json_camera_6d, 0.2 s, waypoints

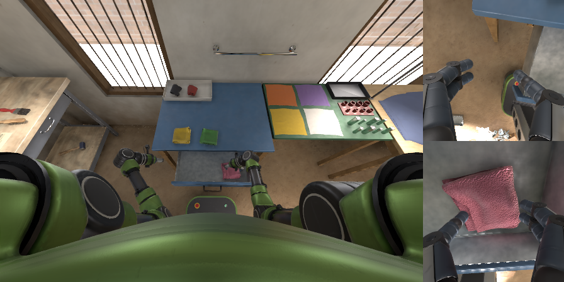R 160 201 1020, 1 45 89, 100 1 -2, 83, tips 0 -50 146, 12 49 146, -12 50 147. L -363 128 890, -10 21 97, 99 -1 10, 65, tips 0 42 145, 12 -40 146, -12 -40 146. Base. Head 0 63. Camera 1705, 0 -45 -89
{"right": {"position": [0.160, 0.201, 1.020], "rotation": [0.015, -0.891, 0.453, 1.000, 0.007, -0.019], "gripper": 0.083, "thumb": [0.000, -0.050, 0.146], "index": [0.012, 0.049, 0.146], "middle": [-0.012, 0.050, 0.147]}, "left": {"position": [-0.363, 0.128, 0.890], "rotation": [-0.034, -0.978, 0.206, 0.995, -0.012, 0.103], "gripper": 0.065, "thumb": [0.000, 0.042, 0.145], "index": [0.012, -0.040, 0.146], "middle": [-0.012, -0.040, 0.146]}, "base": [0.000, 0.000, 0.000], "head": [0.001, 1.101]}

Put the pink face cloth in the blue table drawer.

{"right": {"position": [0.152, 0.210, 1.019], "rotation": [0.015, -0.892, 0.453, 1.000, 0.006, -0.020], "gripper": 0.087, "thumb": [0.000, -0.052, 0.145], "index": [0.012, 0.051, 0.146], "middle": [-0.012, 0.051, 0.147]}, "left": {"position": [-0.363, 0.128, 0.890], "rotation": [-0.028, -0.977, 0.213, 0.996, -0.009, 0.093], "gripper": 0.065, "thumb": [0.000, 0.041, 0.145], "index": [0.012, -0.041, 0.146], "middle": [-0.012, -0.040, 0.146]}, "base": [-0.001, 0.001, 0.000], "head": [0.003, 1.100]}
